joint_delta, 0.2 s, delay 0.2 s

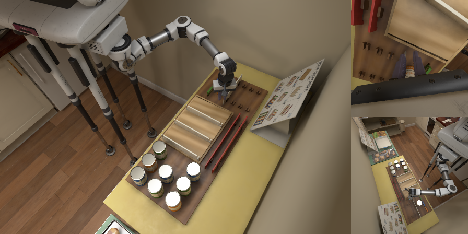R joints -58 98 91 97 83 88 24, 762 90 121, 0 0 -100, -88 -47 0, 17. Torso joints 677. Base. Camera 905 -682 1093, -28 48 -83, 91 42 -6

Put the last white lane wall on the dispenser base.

R478490501466512506730500
